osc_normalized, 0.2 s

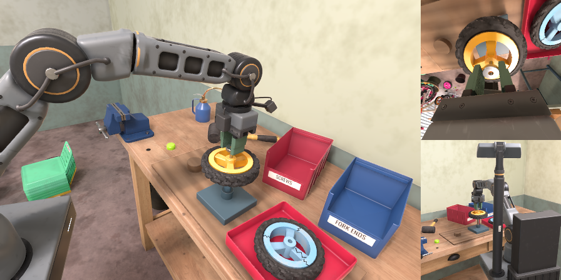R 608 82 208, 0 0 -100, 32 -95 0, 30. Camera 390 -392 519, 27 82 -50, 96 -29 5

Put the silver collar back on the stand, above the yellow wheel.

[0.001, -0.002, -0.015, 0.000, 0.000, 0.000, 1.00]
